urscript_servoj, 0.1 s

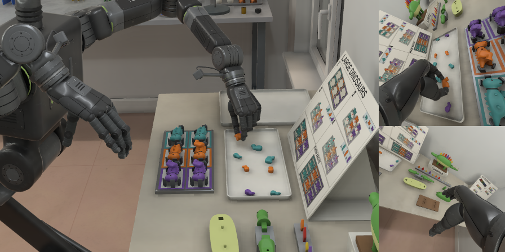R joints 105 90 -58 121 -87 94 -149, 357 -398 312, 0 0 -100, 100 0 0, 96, tips 15 -12 123, 21 106 124, 4 106 125, -13 107 122, -28 104 102. L joints 109 49 -123 98 104 -30 -13, 524 184 44, 0 0 -100, -61 79 0, 12, tips 15 -28 124, 15 -65 126, 7 -44 72, -10 -40 63, -22 -40 57. Torso joints 239. Base. Camera 779 -1266 827, -24 86 -46, 97 25 -4
servoj([1.8302, 1.5733, -1.0134, 2.1123, -1.5255, 1.6399, -2.5996]) # right
rq_move(0) # right
set_thumb([0.015, -0.012, 0.123]) # right
set_index([0.021, 0.106, 0.124]) # right
set_middle([0.004, 0.106, 0.125]) # right
set_ring([-0.013, 0.107, 0.122]) # right
set_little([-0.028, 0.104, 0.102]) # right
servoj([1.8949, 0.8529, -2.1448, 1.7091, 1.8192, -0.5234, -0.2210]) # left
rq_move(224) # left
set_thumb([0.015, -0.028, 0.124]) # left
set_index([0.015, -0.065, 0.126]) # left
set_middle([0.007, -0.044, 0.072]) # left
set_ring([-0.010, -0.040, 0.063]) # left
set_little([-0.022, -0.040, 0.057]) # left
set_torso([0.239])
set_base([0.000, 0.000, 0.0000])

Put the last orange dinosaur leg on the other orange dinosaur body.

servoj([1.8655, 0.8772, -2.0437, 1.7177, 1.9563, -0.6414, -0.4847]) # left
rq_move(255) # left
set_thumb([0.015, -0.032, 0.123]) # left
set_index([0.015, -0.061, 0.125]) # left
set_middle([0.007, -0.044, 0.071]) # left
set_little([-0.021, -0.039, 0.057]) # left
set_base([0.000, 0.000, -0.0001])
